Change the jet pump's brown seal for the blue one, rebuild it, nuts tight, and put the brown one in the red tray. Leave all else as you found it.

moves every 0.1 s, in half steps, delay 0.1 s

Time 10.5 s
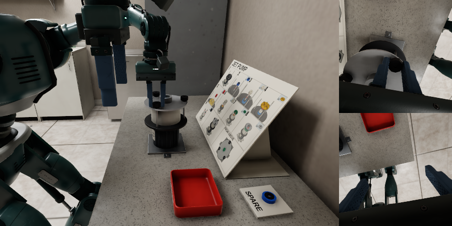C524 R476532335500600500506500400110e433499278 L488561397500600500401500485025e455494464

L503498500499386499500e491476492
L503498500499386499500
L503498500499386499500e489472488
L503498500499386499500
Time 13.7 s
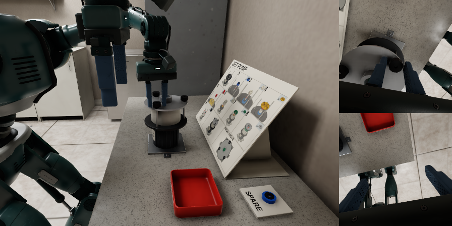C524 R476532335500600500506500400110e433499278 L489561397500600500401500488033e456497464

L500500500500614500500e503514505
L500502500500614500500
L500500500500612500500
L499500499501612499500e504516501
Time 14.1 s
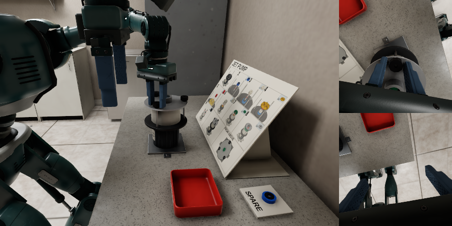C524 R476532335500600500506500400110e433499278 L489561397500600500424500565033e457501465

L500500500501614499500
L500500500500614500500e503510500
L500502500500614500500
L500500500500614500500e503510500
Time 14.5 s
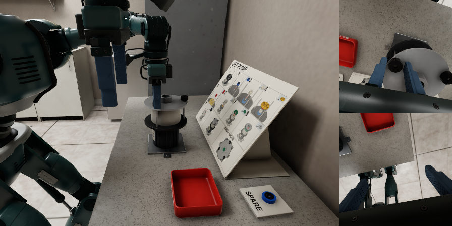C524 R476532335499600500506500400110e433499278 L489561397500600500498500600033e458504466

L500500500500614500500
L500500500500606500500
L499500501500566500500e500504503
L500500500500524500500
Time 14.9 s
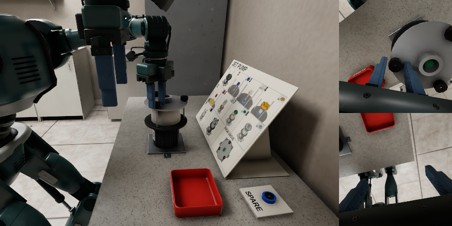C524 R476532335500600500506500400110e433499278 L489561397500600500571500571033e458507466

L500500500500504500500
L500502500500500500467
hold
L500500500
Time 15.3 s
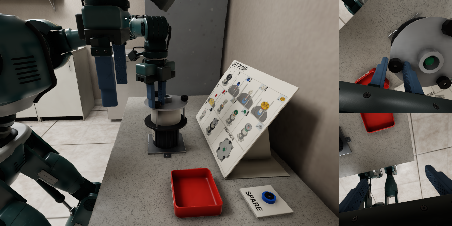C524 R476532335500600500506500400110e433499278 L488561397500600499572501569025e458507466

hold
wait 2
L500500500500454500500
L500500500500408500500e497488500
L500500500500388500500
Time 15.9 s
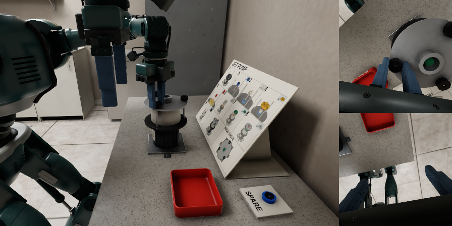C524 R476532335500600500506500400110e433499278 L488561397500600499563501578024e458507466

L500500500500386500500
L500500500500386500500e497486497
L500500500500386500500
L500500500500386500500e496482496
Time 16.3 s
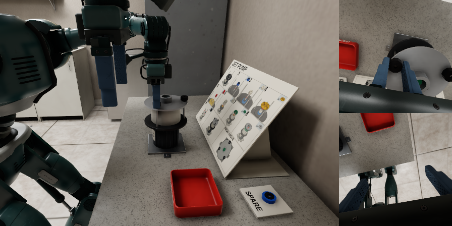C524 R476532335500600500506500400110e433499278 L488561397500600500485500599024e458504466

L500500500500386500500
L500500500500386500500
L500498500500386500500e496482496
L500498500500386500500
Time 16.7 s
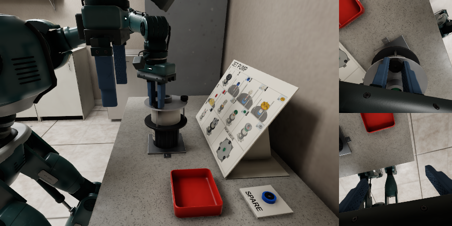C524 R476532335499600500506500400110e433499278 L488561397500600500416500554024e457501465

L501498501499386499500e494480497
L501498501499388499500
L501498501499386499500e494478495
L501498501500386500500
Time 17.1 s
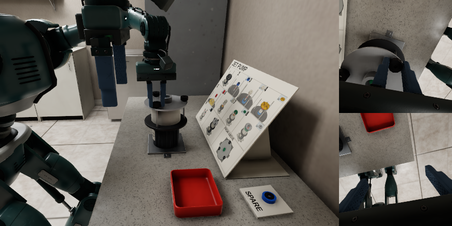C524 R476532335500600500506500400110e433499278 L488561397500600500403500475024e456497464

L501498501500386500500e492476491
L501498501499386499500
L503498500499386499500e491476492
L503498500500386500500
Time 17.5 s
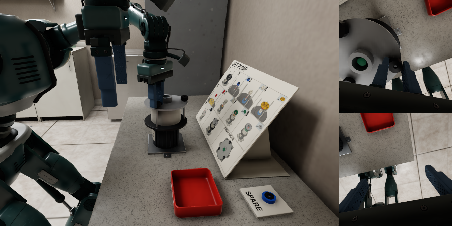C524 R476532335500600500506500400110e433499278 L488562397500600500454500411024e454493463

L503498500500386500500e489476488
L503498500499386499500
L503498500499386499500e487472488
L503498500499386499500
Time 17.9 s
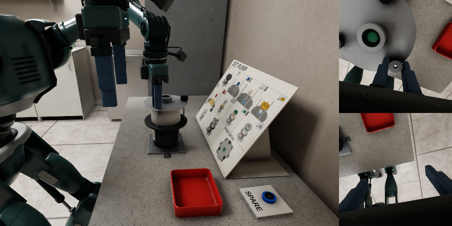C524 R476532335500600500506500400110e433499278 L488562397500600500536500407024e452488461

L503498500499386499500e486472485
L503498500499386499500
L503496500499394499510e483472482
L503496500499434499508
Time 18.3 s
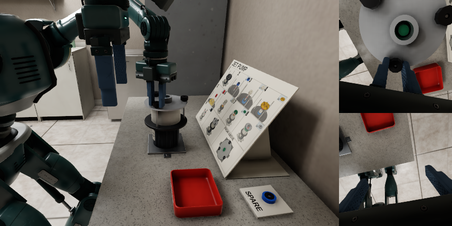C524 R476532335500600500506500400110e433499278 L488562397499600500596501474024e449481456

L503496500500476497500
L503496500500496497500
hold
hold
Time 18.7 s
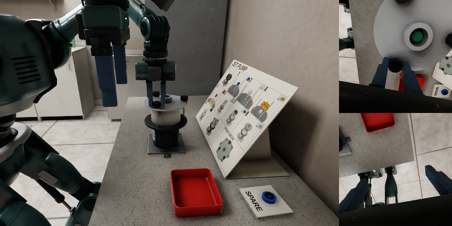C524 R476532335500600500506500400110e433499278 L488561397500600500600500494032e448480455

L500502500500508500500
L500502500500546500500
L500502500500590500500e512522516
L499502501500610500500
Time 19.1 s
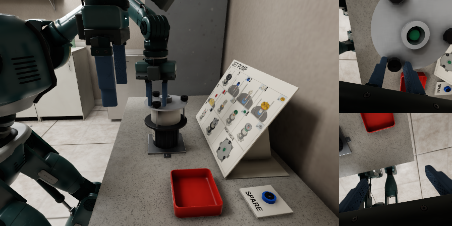C524 R476532335500600500506500400110e433499278 L489561397500600500596500471032e450482457

L500500500500612500500
L500500500503614500500e512524513
L500502500503614500500
L499502499500614500500e509520511
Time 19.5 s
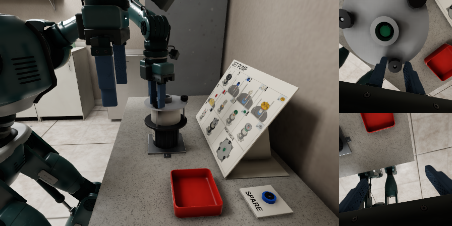C524 R476532335500600500506500400110e433499278 L489561397500600500542500409032e452488461

L500500500500612500500
L499500501501612499500
L500500500500614500500e509522508
L500500500501614501500
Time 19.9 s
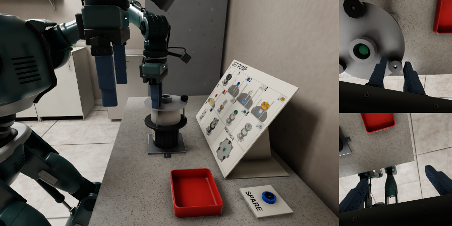C524 R476532335500600500506500400110e433499278 L488561397500600500471500404032e454492463

L499500499501614501500
L500502500501614499500e506518505
L500502500500612500500
L499500499500612500500
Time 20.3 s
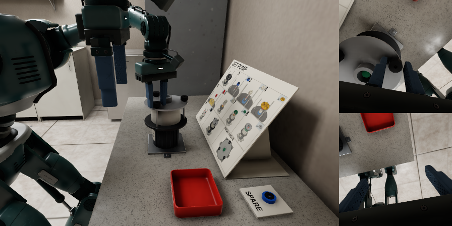C524 R476532335499600500506500400110e433499278 L489561397500600500409500458032e456496464

L500500500500614500500e504516504
L500500500500614500500
L500500500501614499500
L500502500501614499500e504514501
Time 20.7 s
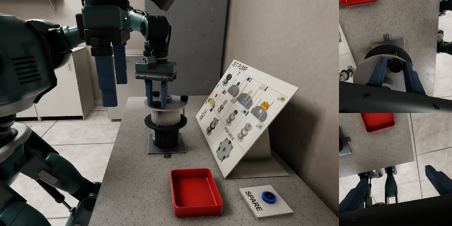C524 R476532335500600500506500400110e433499278 L488561397500600500408500539032e457500465

L500502500500614500500
L500500500500614500500e503512503
L500500500500612500500
L499500501500614500500e502510504
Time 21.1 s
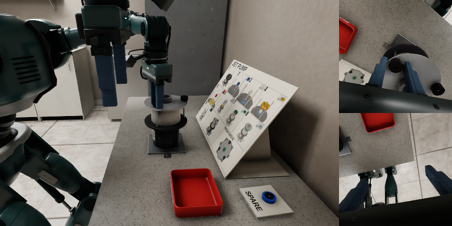C524 R476532335500600500506500400110e433499278 L489561397500600500467500594032e457504466

L500500500500614500500
L500500500500614500500
L499502499500606500500e501510501
L500500500501566499500
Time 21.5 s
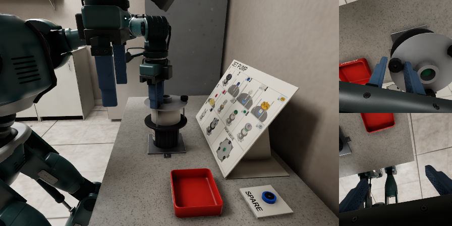C524 R476532335500600500506500400110e433499278 L488561397500600499557501582032e458507466

L500500500500524500500
L500500500500504500500
L500500500500500500467
hold
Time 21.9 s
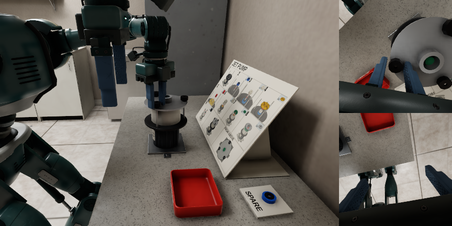C524 R476532335499600500506500400110e433499278 L488561397500600500572500569032e458507466

hold
L500500500
hold
hold
L500500500500454500500
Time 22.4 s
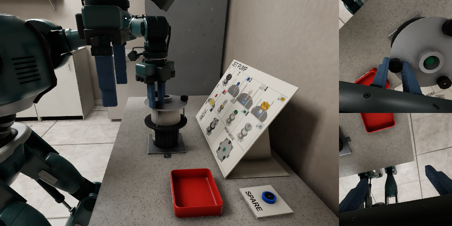C524 R476532335500600500506500400110e433499278 L488561397500600500572500569024e458507466

L500500500500406500500e499490499
L500500500500388500500
L500500500500388500500e497486497
L500500500500386500500
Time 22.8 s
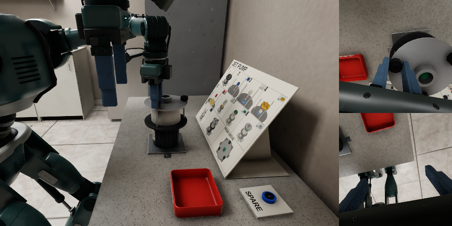C524 R476532335499600500506500400110e433499278 L488561397500600500506500600024e458505466

L500500500500386500500e497486497
L500500500500386500500
L500500500499386499500e496482499
L500500500499386499500
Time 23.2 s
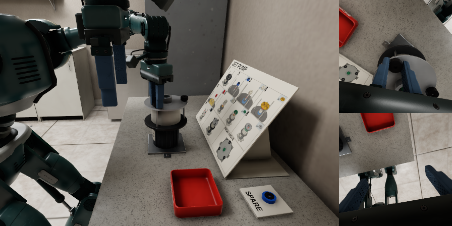C524 R476532335500600500506500400110e433499278 L488561397500600500429500571024e457502465

L500500500500386500500
L500500500500386500500e496482496
L500500500499386499500
L501500501499386499500e494480497
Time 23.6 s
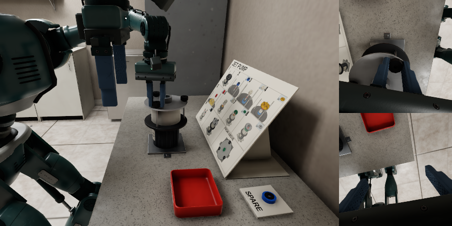C524 R476532335500600500506500400110e433499278 L488561397500600500400500505024e456499465

L501498501499386499500
L501498501500386500500e493478493
L501498501500386500500
L501498501499386499500e493478493
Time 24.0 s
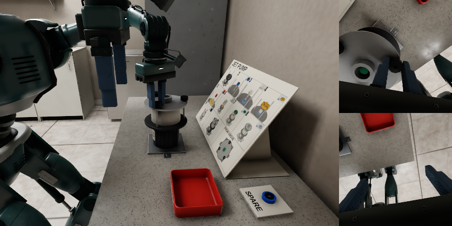C524 R476532335499600500506500400110e433499278 L488561397500600500437500422024e455494463

L501498501499386499500
L503498500500386500500e491476489
L503498500500388500500
L503498500499388499500e488474489
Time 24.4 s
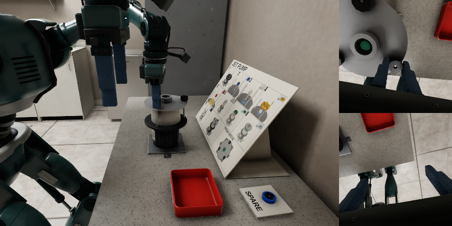C524 R476532335500600500506500400110e433499278 L488562397500600500505500400024e454491462

L503498500499386499500
L503498500499386499500e486472485
L503498500499386499500
L503498500499386499500e485472484
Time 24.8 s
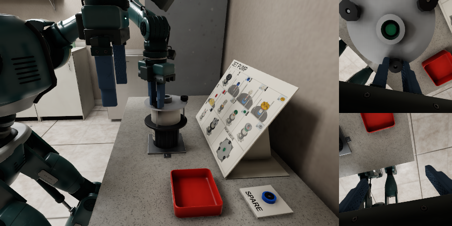C524 R476532335500600500506500400110e433499278 L488562397499600500584501445024e451484458

L503498500499394499510
L503498500499432499509
hold
hold
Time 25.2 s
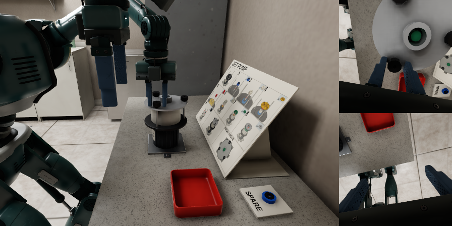C524 R476532335500600500506500400110e433499278 L489561397500600500600500493033e449481456

L500500500500508500500
L500500500500546500500e503506505
L500500500501588499500
L499500499501610499500
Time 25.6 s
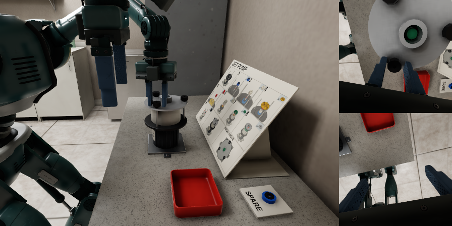C524 R476532335500600500506500400110e433499278 L489561397500600500592500461033e450483458

L500502500501614501500e514526518
L500502500501614501500
L500500500500614500500
L499500501500612500500e509524514
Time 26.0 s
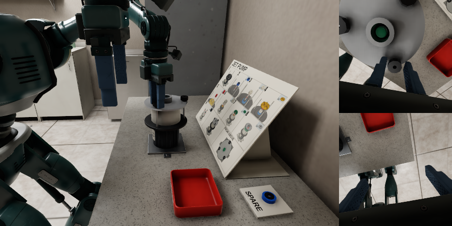C524 R476532335500600500506500400110e433499278 L489561397500600500533500405033e453489461

L499500501500612500500
L499500499500614500500e507520507
L500502500501614499500
L500502500501614499500
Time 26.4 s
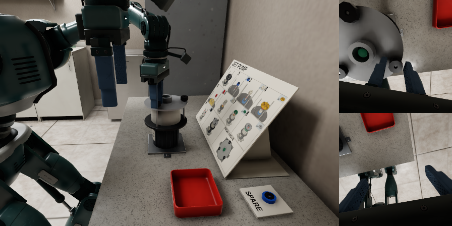C524 R476532335500600500506500400110e433499278 L488561397500600499461499408033e454492463

L500502500501614501500e507520504
L500500500501614501500
L500500500500612500500
L499500499500612500500e504514504
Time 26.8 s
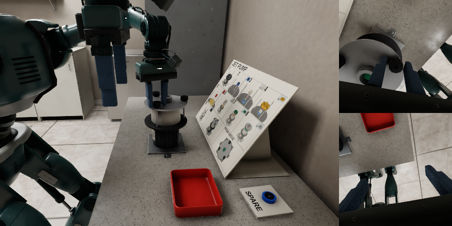C524 R476532335500600500506500400110e433499278 L488561397500600500403500477033e456498465

L500500500500614500500
L500500500501614499500
L500502500500614500500e503516505
L500500500500614500500
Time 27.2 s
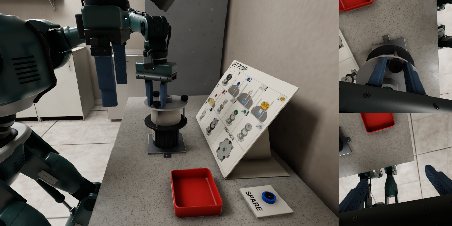C524 R476532335500600500506500400110e433499278 L489561397500600500412500548033e457501465

L500500500500606500500
L500500500500566500500
L500500500500524500500e500496497
hold
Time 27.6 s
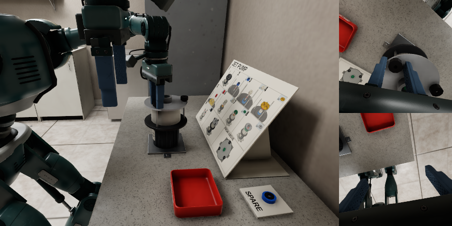C524 R476532335499600500506500400110e433499278 L489561397500600500456500590033e458504466

L499500499500500500467
hold
hold
L500500500
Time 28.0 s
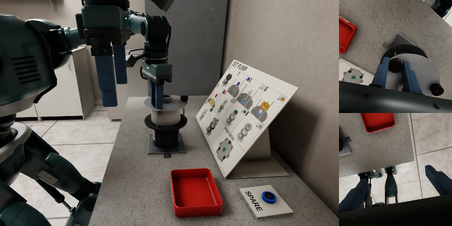C524 R476532335500600500506500400110e433499278 L488561397500600500456500590025e457503466

L500500500500492500500
L500500500500454500500
L500500500500412500500
L500500500500390500500e496484499
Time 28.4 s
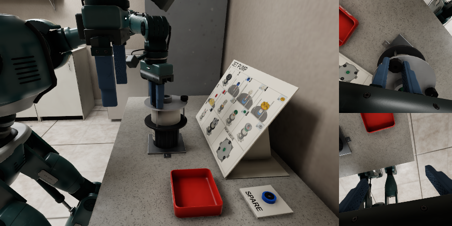C524 R476532335500600500506500400110e433499278 L488561397500600500429500571024e457503466

L500500500500388500500
L500500500500386500500e494480497
L500500500500386500500
L500500500500386500500e494480495
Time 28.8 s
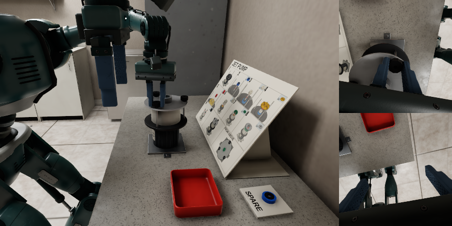C524 R476532335500600500506500400110e433499278 L488561397500600500400500505024e456500465

L501500501500386500500
L501500501500386500500e494480495
L501500501500386500500
L503500500500386500500e491476492
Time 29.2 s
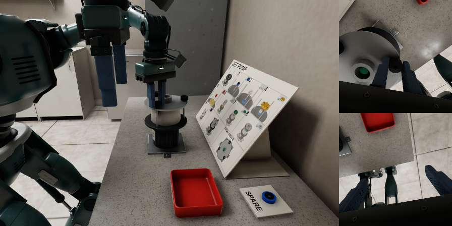C524 R476532335500600500506500400110e433499278 L488561397500600500429500429024e455496464

L503500500499386499500
L503498500499386499500
L503498500500386500500e490476491
L503498500499386499500
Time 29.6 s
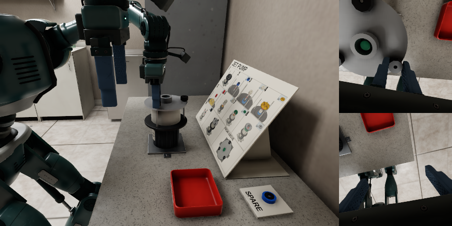C524 R476532335500600500506500400110e433499278 L488561397500600500505500400024e454491462

L503498500499386499500e488474489
L503498500500388500500
L503500500500388500500e488474484
L503500500499386499500
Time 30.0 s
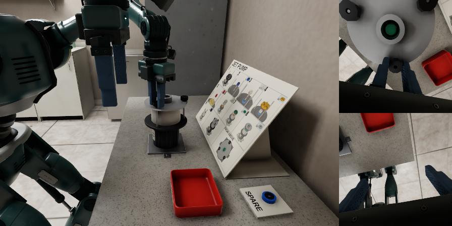C524 R476532335500600500506500400110e433499278 L488561397499600500577501437024e452486460

L503498500499394499500e483470482
L503492500499434499500
L503486500501474499500
hold
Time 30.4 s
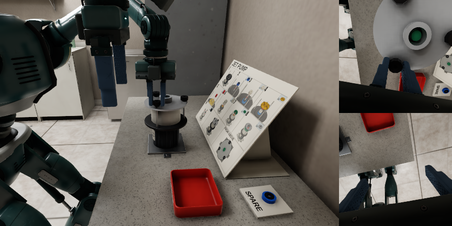C524 R476532335500600500506500400110e433499278 L488561397499600500600501493024e449481456

hold
L503498500499502499500
hold
L503494500
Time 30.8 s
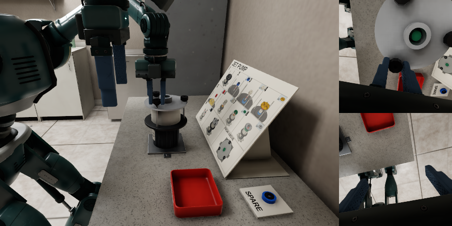C524 R476532335500600500506500400110e433499278 L488560397500600500600500494024e448480456

L501480499
L500464506500504500500
L496458537500522500500
L497460572500542500500
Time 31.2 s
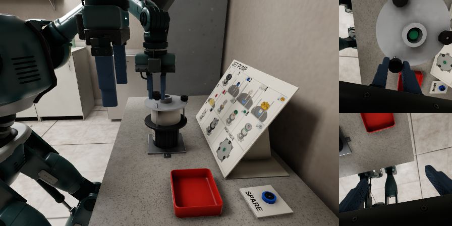C524 R476532335500600500506500400110e433499278 L488554400500600500599500488024e447478460

L494476597500562500500
L493492609501574501500e479508599
L492502614501580501500e474516598
L492504611501582501500e470524597
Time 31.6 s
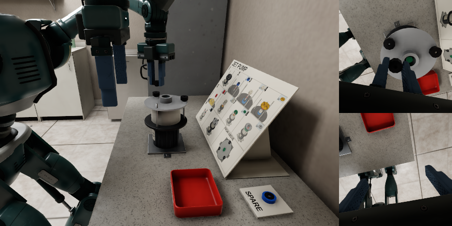C524 R476532335500600500506500400110e433499278 L487550419500600499585500447024e444479476

L492510611503582500500e467530591
L493518609503582500500e465534584
L493540601501582501500e469544577
L494562588501582501500e477550565
